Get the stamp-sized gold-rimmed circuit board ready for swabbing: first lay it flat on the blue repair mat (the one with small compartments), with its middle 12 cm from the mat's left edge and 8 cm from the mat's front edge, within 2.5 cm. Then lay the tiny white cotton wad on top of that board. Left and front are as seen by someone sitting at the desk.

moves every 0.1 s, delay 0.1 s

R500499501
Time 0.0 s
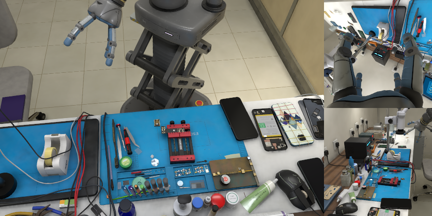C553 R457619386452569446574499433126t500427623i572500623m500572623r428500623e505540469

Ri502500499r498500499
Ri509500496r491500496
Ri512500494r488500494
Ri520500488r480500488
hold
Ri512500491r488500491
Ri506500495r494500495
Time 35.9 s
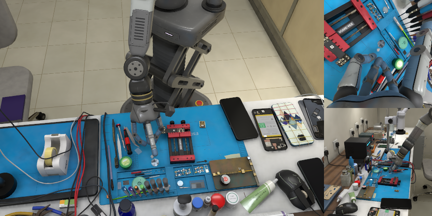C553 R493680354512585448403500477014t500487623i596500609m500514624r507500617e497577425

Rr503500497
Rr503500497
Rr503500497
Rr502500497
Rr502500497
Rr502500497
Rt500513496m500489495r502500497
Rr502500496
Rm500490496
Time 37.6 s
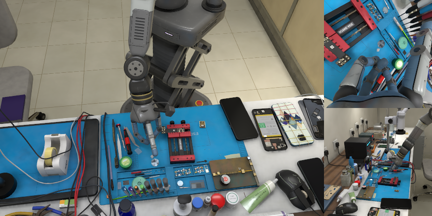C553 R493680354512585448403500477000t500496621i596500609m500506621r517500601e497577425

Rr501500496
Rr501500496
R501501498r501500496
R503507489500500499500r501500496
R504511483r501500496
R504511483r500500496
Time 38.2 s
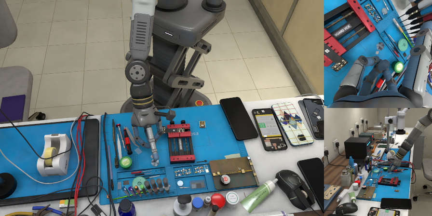C553 R494683350512585449403500477000t500496621i596500609m500506621r518500594e497582422

R503510487r500500496
R502509492r500500496
R501508496r500500496
R500506499r500500496
R500504501r500500496
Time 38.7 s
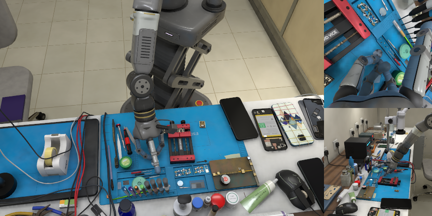C553 R495688345512585449403501477000t500495622i596500609m500505621r518500587e498589420

Rt500506496r500500496
Rt500508495r499500496
Rt500510494r499500496
Rt500511493r499500496
Rt500508494r499500497
Rt500506496r500500498
R499499501
Rt500505496
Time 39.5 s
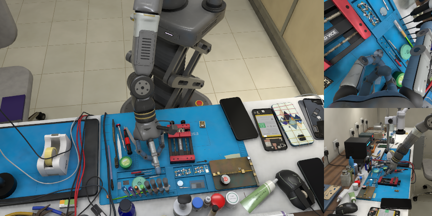C553 R495688345513585448403500477000t500496621i596500609m500505621r517500580e498589420

Rt500505497
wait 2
R499500504
R498500508
R497500512t500505496
R496500515
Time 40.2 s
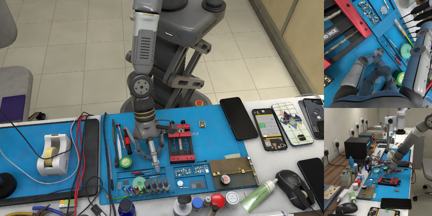C553 R494688347512585448403500477000t500496621i596500609m500505621r517500579e497588420

R496500518
R496500520t500506496
R495500521
R495500521
R495500521
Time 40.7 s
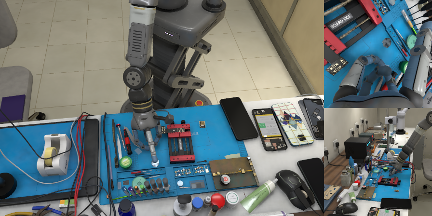C553 R492688356512585448403500477000t500496620i596500609m500505620r517500579e495583423

R495500522
R495500522
R495500521
R495500521
R495500521
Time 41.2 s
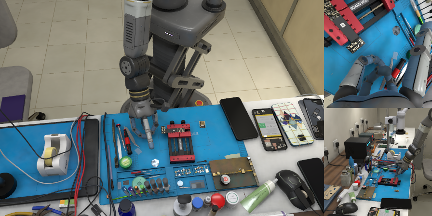C553 R490688365512585448403500477000t500496620i596500609m500505620r517500579e493579425

R495500520
R496499518
R498495511502500500500
R500491504504501500500
R502490501506501501500
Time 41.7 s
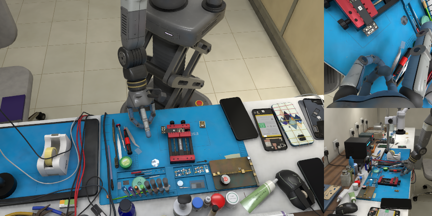C553 R488687374513586450403501477000t500496620i596500609m500505621r517500579e491575428

R501492500507502502500
R500494501506502502500
R499495501505502502500
R500496501505501501500
R500497501504501501500
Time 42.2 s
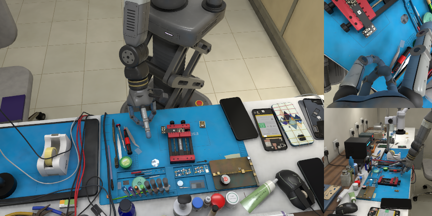C553 R489685374509591459402500480000t500496620i596500609m500505621r517500579e494572428

R500497502504501501500
R500497502504501501500
R500497502504501501500
R500497502504501501500
R500497502504501501500
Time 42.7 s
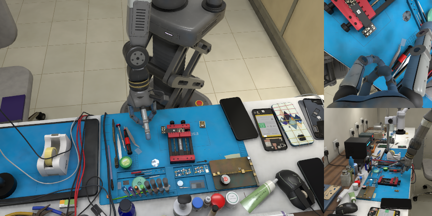C553 R489684374506594466402500482000t500496620i596500609m500505621r517500579e495572428

R500497502504502502500
R500496502505502502500
R499495503507502502500
R499495504509502502500
R499494504511503503500
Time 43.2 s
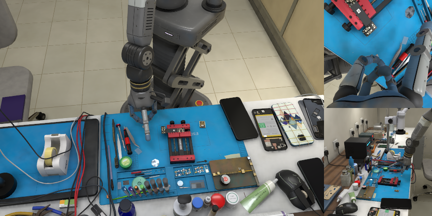C553 R488682375503597476401499485000t500496620i596500609m500505621r517500579e497572428

R499491504514504504500
R498490505514504505500
R498493504509503503500
hold
hold
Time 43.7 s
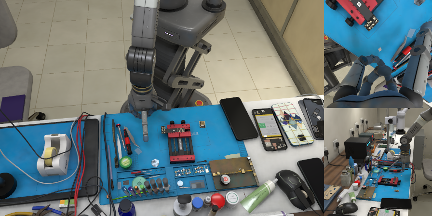C553 R488679376497600495401497490000t500496620i596500609m500505621r517500579e500573426

R500499502500500500500
hold
Rt500503493m500498491r490500522
Rt500490491m500509490r441500548
R500499501t500489493r392500530
Rm500508496r397500509
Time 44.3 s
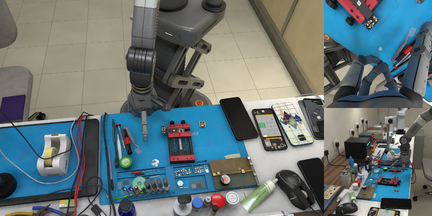C553 R488679377497600496401497490000t500495616i596500609m500506615r509500601e500573426

Rt500497497
hold
Rr488500491
Rt500500499
hold
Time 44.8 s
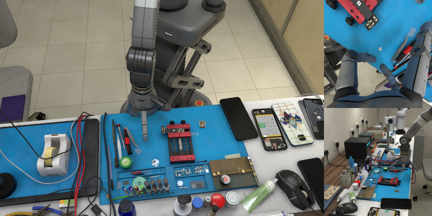C553 R488679377497600496401497490015t500486611i596500609m500514611r406500610e500573426

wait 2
R500500501
R499502501
R499506500
R499510500
R499513500
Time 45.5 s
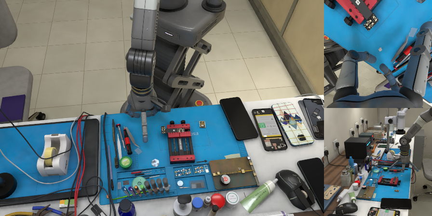C553 R488681376497600496401497490015t500486611i596500609m500514611r404500609e499574426

R499514500
R499509501
hold
hold
hold
R501503497
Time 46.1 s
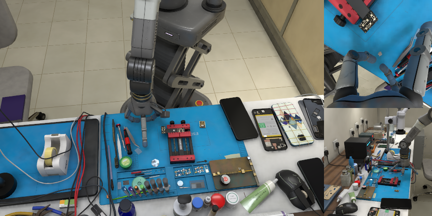C553 R487686376497600496401497490015t500486611i596500609m500514611r404500609e499578424

R501508493
R501509494
R501508498
R500506501
R500504501
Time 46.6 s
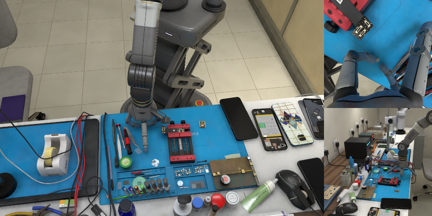C553 R488691374497600496401497490015t500486611i596500609m500514611r404500609e499583422

R500502501
R500501501t500500501
hold
hold
Rt500504501m500495500
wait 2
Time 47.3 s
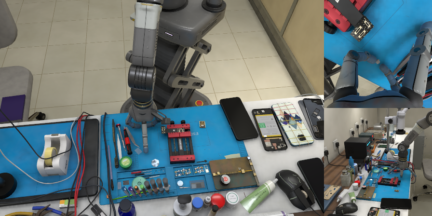C553 R488691374497600496401497490012t500488610i596500609m500513611r404500609e499584421

Rt500504501m500495500
Rt500504501
Rm500496501
Rt500504501m500495501
Rt500504501
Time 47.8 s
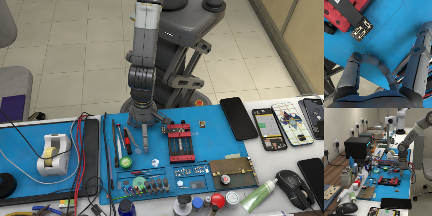C553 R488691374497600496401497490000t500493611i596500609m500507611r404500609e499584421

Rt500504500m500495501
Rt500505500m500494502
Rt500505500m500493501
Rt500501499m500498498
Rt500508493i499500501m500488491r502500502
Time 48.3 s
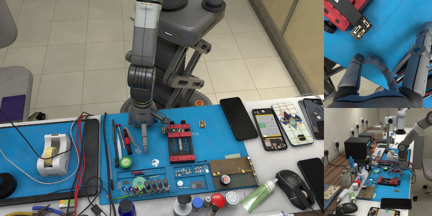C553 R488690374497600496401497490000t500496613i596500609m500504613r404500609e499583422

Rt500513488i496500503m500481483r505500504
Rt500516486i493500505m500476479
Rr505500504
Ri495500504r505500504
Ri494500504r505500504
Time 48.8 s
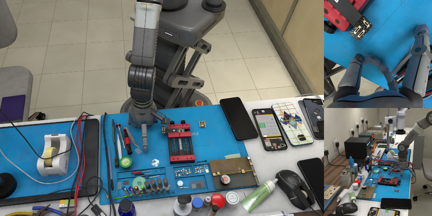C553 R488691374497600496401497490000t500497612i590500613m500505612r409500613e499584421

Rr506500504
Ri494500504m500476478r506500504
Ri494500503r506500504
Rr506500503
Ri494500503r505500503
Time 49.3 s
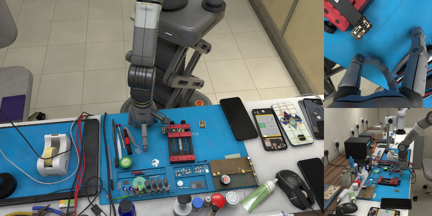C553 R488691374497600496401497490000t500497612i586500616m500505612r416500618e499584422

Ri494500503
R501501502i495500503r504500502
R501498502r502500501
R500494502
R500490502i495500503r501500500
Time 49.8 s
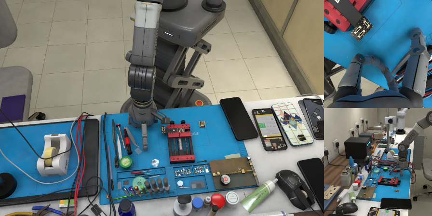C553 R488690374497600496401497490000t500497612i583500617m500504613r422500621e499583422

R500485502i495500503
R500479501i495500502
R500481501i496500502r501500500
R500490501
hold
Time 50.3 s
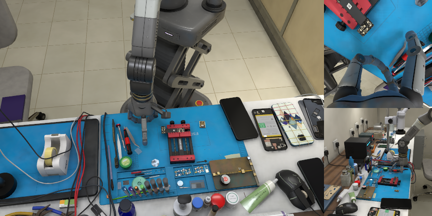C553 R488683374497600496401497490000t500497612i577500621m500504613r424500621e499578424

hold
hold
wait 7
R509493503500501500500
R520487504500503500500
R533488505501506500500
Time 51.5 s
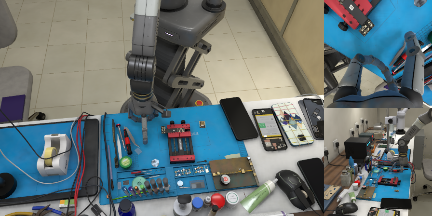C553 R489682374497600496400497491000t500497612i576500622m500504613r425500622e500577424

R542494507501509499500
R549498508501511498500
R553498508501512498500
R554498509502512498500
R553499509501510498500
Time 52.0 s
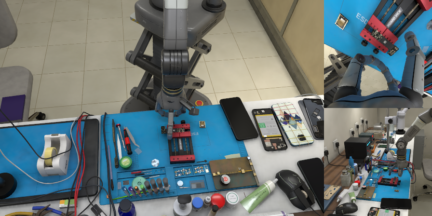C553 R515679377499600499400499510000t500497612i576500622m500504613r425500622e516573426

R546501507501506499500
R536504506
R526508505500501499500
R517510503
R508507502
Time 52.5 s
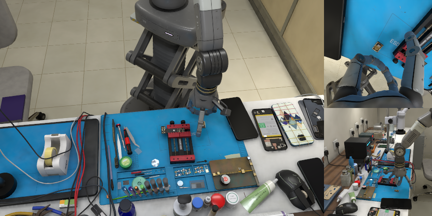C553 R536682379500600500402500518000t500497612i576500622m500504613r425500622e526576425

hold
hold
hold
hold
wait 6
R498504497
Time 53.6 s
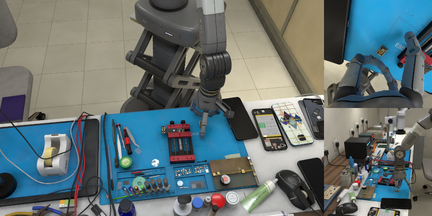C553 R537683379500600500402500518000t500497612i576500622m500504613r425500622e526576425

R497509493
R497509494
R498508497
R499506500
R500505501
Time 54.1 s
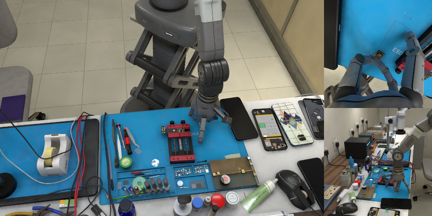C553 R536688376500600500402500518000t500497612i576500622m500504613r425500622e526582423

hold
R500500501
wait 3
R500500501
hold
Rt500513487i501500499m500479480r499500500
Rt500504493i507500497m500490489r492500496
Rt500494498i516500491m500504497r488500494
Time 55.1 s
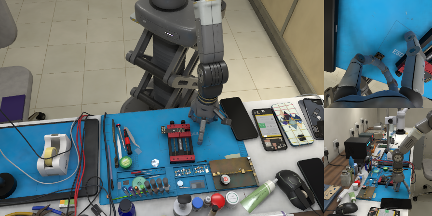C553 R536689376500600500402500518000t500497612i577500621m500504613r422500621e526582423

Rt500490500i518500489m500509499r486500492
Rt500490501i515500489m500511500r488500491
Rt500494501i507500494m500508501
Rt500498500i504500497m500503501
Rr498500498
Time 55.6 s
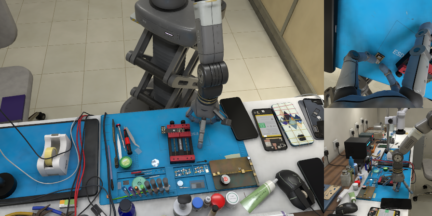C553 R536689376500600500402500518014t500486611i596500609m500514611r409500613e526582423

hold
hold
R500493501r496500497
R500486502
R500480504i502500498
R501475507r497500497
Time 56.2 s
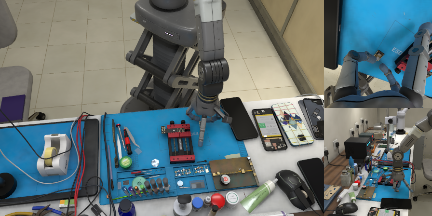C553 R536686376500600500402500518014t500486611i595500610m500513612r407500612e526580423

R502470514496500501500r497500497
R502467520493500502500r497500497
R502467522491500502500r498500498
R503469521491500501500
R502474517493500501500
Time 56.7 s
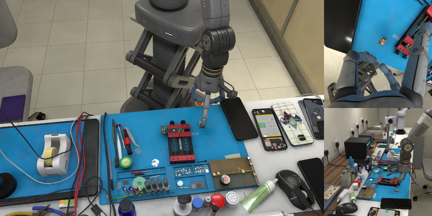C553 R537668385498599487402500518014t500486611i595500610m500513612r408500612e526560437

R502479513495500501500r498500498
R501488507r496500496
hold
hold
hold
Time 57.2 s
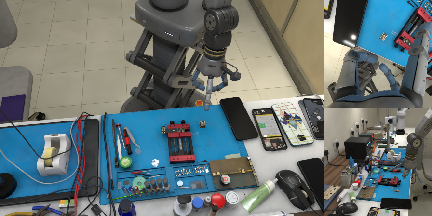C553 R538663388497598483402500518014t500486611i595500610m500513612r408500612e526555442

hold
hold
hold
hold
hold
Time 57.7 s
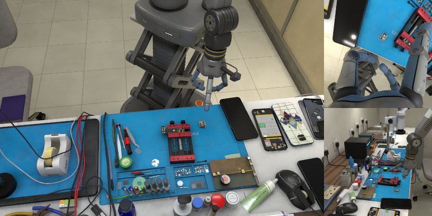C553 R538663388497599483402500518014t500486611i595500610m500513612r408500612e526556442

hold
hold
hold
hold
hold
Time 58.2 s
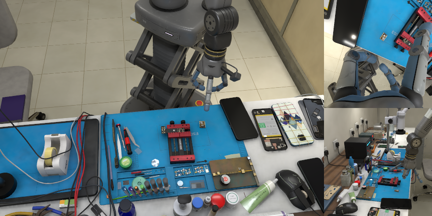C553 R538663388497599483402500518014t500486611i595500610m500513612r408500612e526556442

done
